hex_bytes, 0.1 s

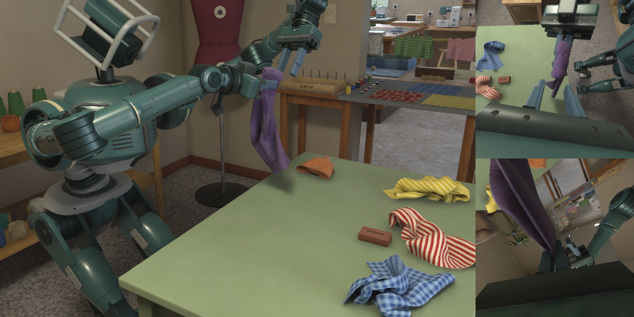R 79 231 1149, 74 19 64, -61 -22 76, 4. L 125 207 1190, -37 80 -47, -67 11 73, 37. Base. Camera 1362, -1 35 94, 100 2 0

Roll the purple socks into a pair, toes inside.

800800800800800800FFF7CE80C82D7D38B57E3A99800800800
